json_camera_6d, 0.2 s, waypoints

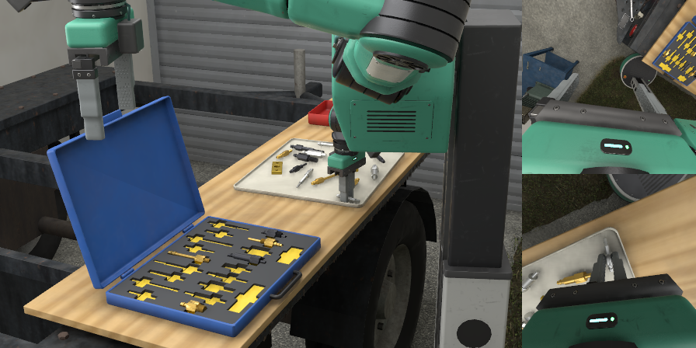R 223 55 2038, 4 93 37, -62 31 -72, 15. L -182 -74 957, 4 93 37, 15 -37 92, 110. Base. Camera 827, -4 -93 -37
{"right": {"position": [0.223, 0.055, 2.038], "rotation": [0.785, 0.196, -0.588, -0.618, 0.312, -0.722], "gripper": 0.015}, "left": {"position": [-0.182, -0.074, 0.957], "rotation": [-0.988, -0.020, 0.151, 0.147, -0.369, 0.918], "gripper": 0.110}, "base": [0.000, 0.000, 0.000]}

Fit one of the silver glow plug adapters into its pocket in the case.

{"right": {"position": [0.221, 0.032, 2.028], "rotation": [0.789, 0.193, -0.583, -0.613, 0.314, -0.725], "gripper": 0.000}, "left": {"position": [-0.182, -0.073, 0.956], "rotation": [-0.988, -0.021, 0.150, 0.147, -0.369, 0.918], "gripper": 0.110}, "base": [0.000, 0.000, 0.001]}
